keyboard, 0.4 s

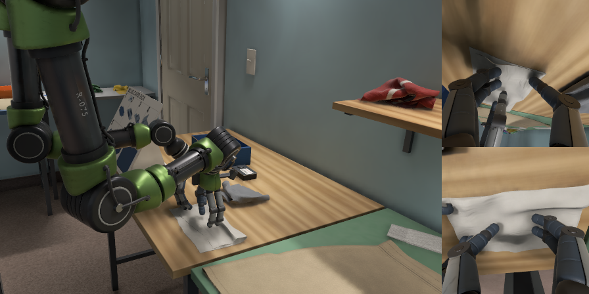R -23 510 925, 1 100 -2, 47 -2 -88, 54, tips 0 -36 145, 12 35 147, -12 35 146. L -64 517 1018, 22 91 -35, 75 7 65, 45, tips 0 32 145, 12 -31 146, -12 -31 147. Base. Camera 537, 1 32 95, 100 -3 0

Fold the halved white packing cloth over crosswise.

R> a2 f6 s2 i1 j1 z5 thumb 0 -3 0 index 0 3 0 middle 0 3 0 L> z2 thumb 0 2 1
